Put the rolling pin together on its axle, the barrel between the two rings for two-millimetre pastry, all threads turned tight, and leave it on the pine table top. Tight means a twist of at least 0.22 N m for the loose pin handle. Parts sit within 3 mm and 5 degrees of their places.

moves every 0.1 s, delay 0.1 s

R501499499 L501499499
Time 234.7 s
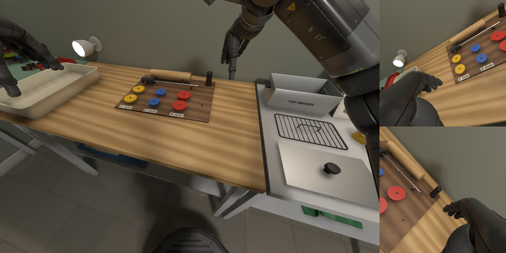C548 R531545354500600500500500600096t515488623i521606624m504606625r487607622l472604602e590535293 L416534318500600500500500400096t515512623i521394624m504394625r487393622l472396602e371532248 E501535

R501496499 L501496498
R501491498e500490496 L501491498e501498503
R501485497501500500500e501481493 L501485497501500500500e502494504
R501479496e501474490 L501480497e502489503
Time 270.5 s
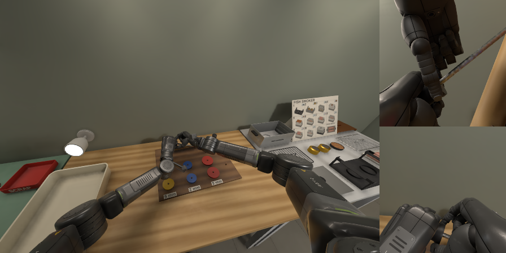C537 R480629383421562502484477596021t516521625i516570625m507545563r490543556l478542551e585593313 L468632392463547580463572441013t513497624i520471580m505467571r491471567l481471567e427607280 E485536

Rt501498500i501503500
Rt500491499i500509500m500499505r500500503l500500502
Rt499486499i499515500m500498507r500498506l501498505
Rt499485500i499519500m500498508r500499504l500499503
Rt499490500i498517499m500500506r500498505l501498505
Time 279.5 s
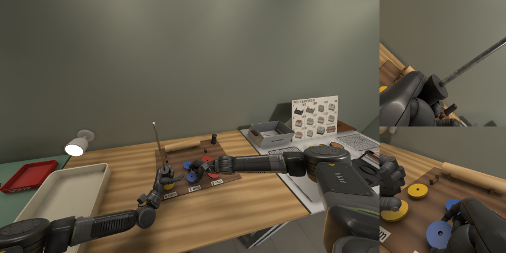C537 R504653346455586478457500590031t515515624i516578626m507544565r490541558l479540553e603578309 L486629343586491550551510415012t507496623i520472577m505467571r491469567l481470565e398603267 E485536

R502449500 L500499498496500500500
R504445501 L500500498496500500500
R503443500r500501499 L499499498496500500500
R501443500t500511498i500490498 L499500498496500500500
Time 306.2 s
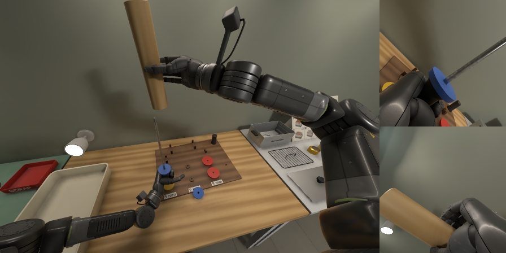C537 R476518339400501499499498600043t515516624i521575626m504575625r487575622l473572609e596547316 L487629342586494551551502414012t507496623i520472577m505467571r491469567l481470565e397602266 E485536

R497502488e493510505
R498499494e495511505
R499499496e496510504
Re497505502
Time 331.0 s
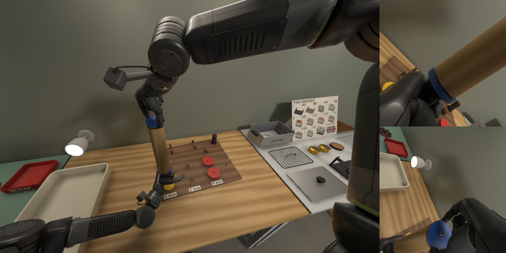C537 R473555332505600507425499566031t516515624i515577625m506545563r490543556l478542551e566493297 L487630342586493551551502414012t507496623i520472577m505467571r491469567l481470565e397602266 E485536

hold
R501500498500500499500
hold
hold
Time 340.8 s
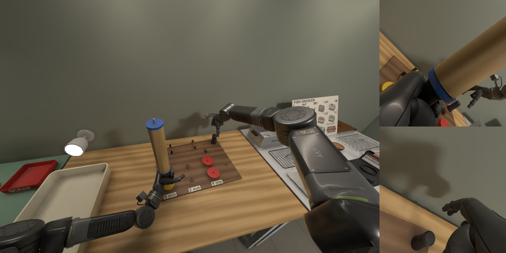C537 R543630417500600500490500599096t515488623i524606624m506606626r490540566l479539560e578556325 L487629342586493551551502414012t507496623i520472577m505467571r491469567l481470565e397602266 E485536

R500516499t500516501i500486501m500489500
R500516499t500511500i500490500m500489500
R500514498t500510500i500491500m500489500
R500511498t500507500i500491500m500488500
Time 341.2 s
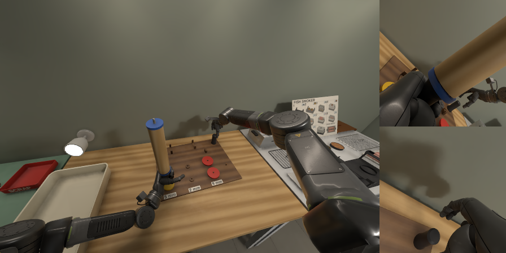C537 R544637417500600500490500599070t515506624i524589626m506593626r490540566l479539560e577560325 L487629342586493551551502414012t507496623i520472577m505467571r491469567l481470565e397602266 E485536

R499509498t500506500i500492500m500489500
R499507499t500504500i500498500m500495500
R499507499t500499500m500499500
R500507498t501507499i500496499m500496499l500500499
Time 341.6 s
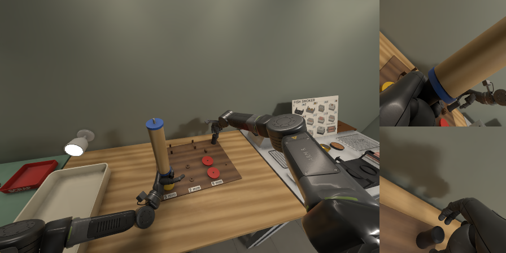C537 R544641417500600500490500599054t515513625i524581626m506581626r490540566l479539560e576563326 L487629342586493551551502414012t507496623i520472577m505467571r491469567l481470565e397602266 E485536

R500507498t500501500i500498500m500498500l501500500
R500507498t500506499i500497499m500496499
R500506498t500499500i500501500m500501500
R499505499t500499500m500501500
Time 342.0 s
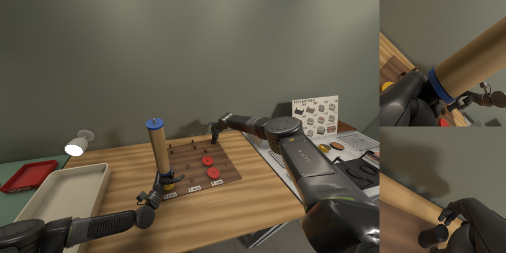C537 R544644417500600500490500599047t515516624i524579625m506578625r490540566l479539559e575565326 L487629342586493551551502414012t507496623i520472577m505467571r491469567l481470565e397602266 E485536

R499502499i500501500
hold
hold
Rt500503500i500497500m500497500
Rt500509500i500492500m500492500
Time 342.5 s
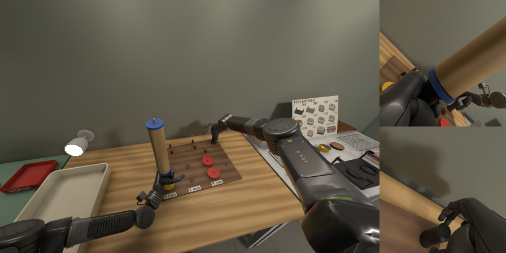C537 R544646417500600500490500599050t515515624i524579625m506580625r490540566l479539559e574566326 L487629342586493551551502414012t507496623i520472577m505467571r491469567l481470565e397602266 E485536

Rt500512500i500488500m500488500
Rt500511500i500488500m500488500
Rt500510500i500488500m500488500
Rt500502499i500498499m500499499
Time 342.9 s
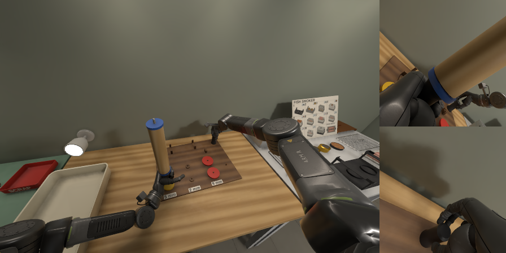C537 R544646417500600500490500599028t515525624i524569625m506568625r490540566l479539559e574566326 L487629342586493551551502414012t507496623i520472577m505467571r491469567l481470565e397602266 E485536

Rt501513496i499495498m500497497r500501498l500500498
Rt503524491i498491496m500493495r500500497
Rt503522493l500500497
Rt502518495i498489497m500491497r500500497l501500497
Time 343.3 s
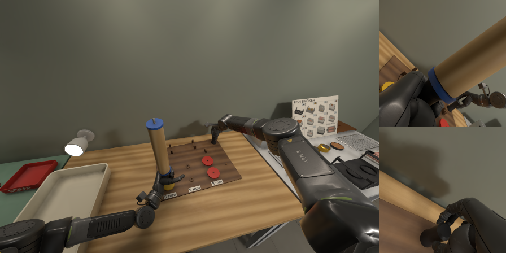C537 R544646417500600500490500599025t515528624i524568625m506567624r490540564l479539558e574566326 L487629342586493551551502414012t507496623i520472577m505467571r491469567l481470565e397602266 E485536

Rt502516495r500500497
Rr500500497l501501498
Rt502517495r500500497l500500498
hold
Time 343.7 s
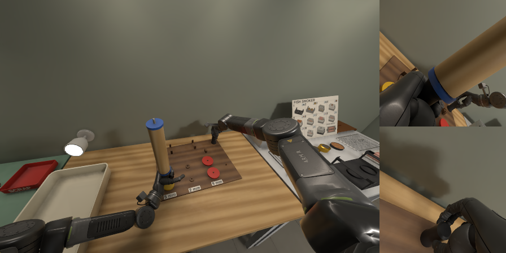C537 R544646417500600500490500599024t515527624i524568625m506566624r490540560l479540555e574566326 L487629341586493551551502414012t507496623i520472577m505467571r491469567l481470565e397602266 E485536

R500492498m500492498r500501497l500500498
R500483498e503488500
R499471498e506482500
R498459497500499500500r499501499l500501499e509475499
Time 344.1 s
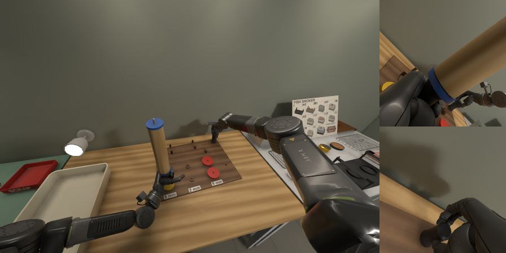C537 R544642417500600500490500599024t515527624i524567625m507566625r491541558l479540552e575565326 L487629341586493551551502414012t507496623i520472577m505467571r491469567l481470565e397602266 E485536

R494452492500496500500t502520494i499488497m499491497e515472496
R488450485500490500500t502523493i498486497m499489496r499501499l500501499e519471494
R482453478500485500500t502526491i498485496m499488495r500501499l500501499e520474492
R479457473500481500500r500502499e521478490
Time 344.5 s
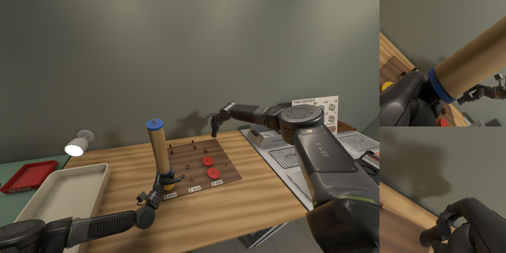C537 R541625414500600500481500598024t515528624i524567626m506565625r490541557l478541551e581554324 L487630341586493551551502414012t507496623i520472577m505467571r491469567l481470565e397602266 E485536

R477460471500480500500e518482491
R476463471500480500500e515487492
R476463471499480500500e512487492
R476463471499479500500
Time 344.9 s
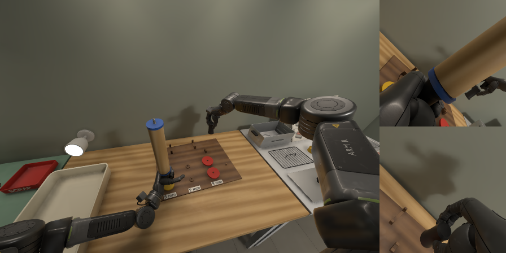C537 R532610404500600501456499590023t515528624i524567626m505565625r490543556l478541551e588546320 L487629342586493551551502414012t507496623i520472577m505467571r491469567l481470565e397602266 E485536

R477463472500479500500
R476463471500480500500
R477463472500480500500
R476464471499480500500
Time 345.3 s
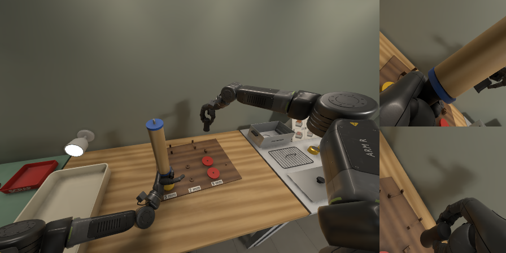C537 R523596393501600501433500574023t515528624i524567626m505565625r490543556l478541551e592542318 L486630342586493551551502414012t507496623i520472577m505467571r491469567l481470565e397602266 E485536

R477463472500480500500e497489499
R476463471500480500500e496489499
R477463472500480500500e493489501
R476463471499480500500e491491502
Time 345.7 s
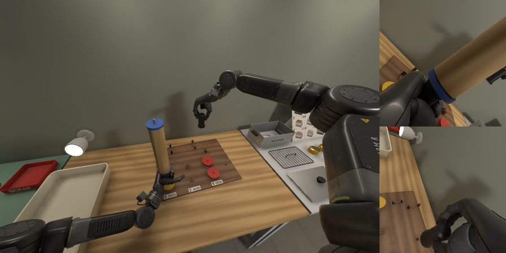C537 R515582382501600501415500553023t515528624i524567626m505565625r490543556l478541551e592538317 L487629342586493551551502414012t507496623i520472577m505467571r491469567l481470565e397602266 E485536

R476463471500480500500e488489503
R476464471500480500500e486490504
R477463472500480500500e484488504
R477462472500480500500e482487504
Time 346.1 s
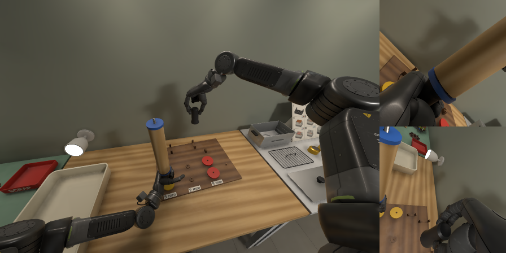C537 R505568371500600501404500528023t515528624i524567626m505565625r490543556l478541551e588533317 L487629342586493551551502414012t507496623i520472577m505467571r491469567l481470565e397602266 E485536

R477464471500480500500e480487504
R477464471500480500500e477487505
R476463471500479500500e474487505
R477463472500480499500e472486504
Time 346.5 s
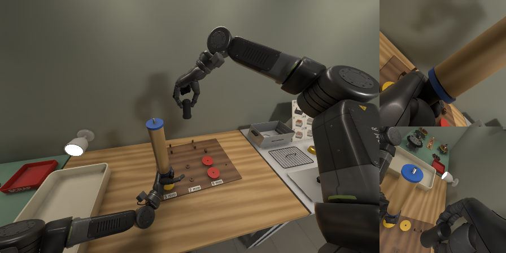C537 R497554361500600502400500501023t515528624i524567626m505565625r490543556l478541551e581528319 L487629342586493551551502414012t507496623i520472577m505467571r491469567l481470565e397602266 E485536

R477464471500480499500e470485503
R477464471500480500500e468485502
R473469471500480500500t504525491i497484495m500489496e465486501
R469477472500481500500e462489501
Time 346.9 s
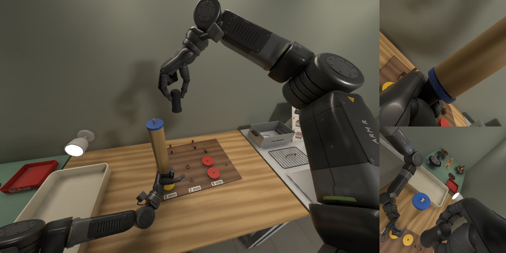C537 R488541350500600502404501473023t515528624i524567626m505565625r490543556l478541551e571523320 L487630342586493551551502414012t507496623i520472577m505467571r491469567l481470565e397602266 E485536

R467487476500484500500e463493501
R470495480500487500500e468497501
R477499486500491500500
R487500491500494500500
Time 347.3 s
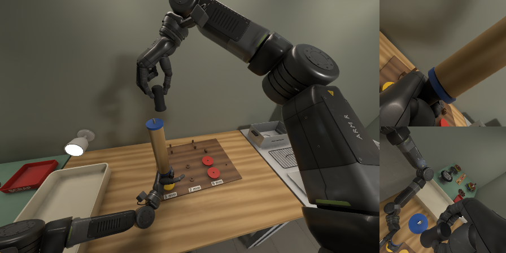C537 R476536341500600502411501454023t515528624i523567626m505565625r490543556l478541551e557519320 L487629342586493551551502414012t507496623i520472577m505467571r491469567l481470565e398602266 E485536

R495500495
R499499497
hold
hold
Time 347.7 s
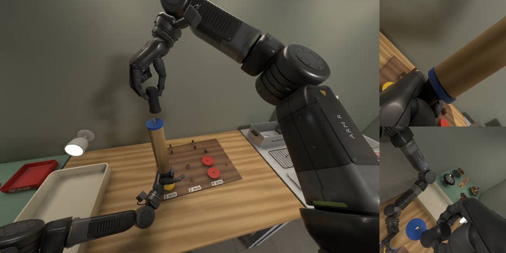C537 R473536340500600502413501450023t515528624i523567626m505565625r490543556l478541551e553519320 L487629342586493551551502414012t507496623i520472577m505467571r491469567l481470565e397602266 E485536

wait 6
R502499498
Rt502525491
hold
R501499499
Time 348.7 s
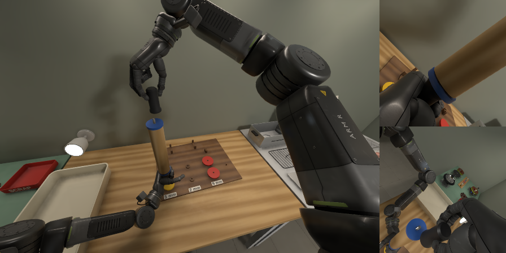C537 R473537340500600502413501451023t515528624i523567626m505565625r490543556l478541551e554519320 L487629342586493551551502414012t507496623i520472577m505467571r491469567l481470565e397602266 E485536

hold
hold
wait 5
R501499497
R501499495
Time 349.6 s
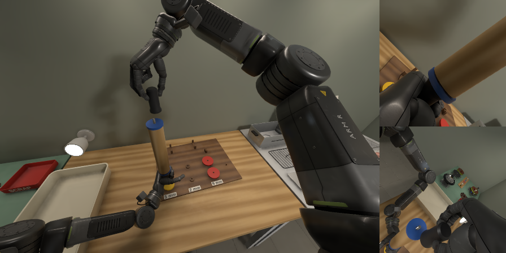C537 R473537340500600502413501451023t515528624i523567626m505565625r490543556l478541551e554520320 L487629342586493551551502414012t507496623i520472577m505467571r491469567l481470565e397602266 E485536

R501499493499500500500
R500499492
R500500492
R500500492
